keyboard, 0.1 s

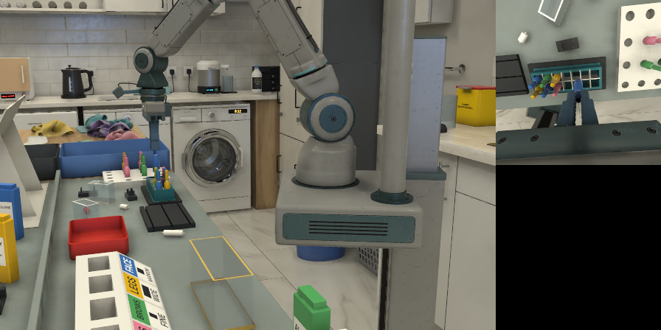R -251 244 1373, -1 100 1, -30 -1 95, 7. Base. Camera 381, 0 21 98, 100 1 0

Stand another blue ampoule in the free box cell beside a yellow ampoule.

> d1 f6 s6 x3
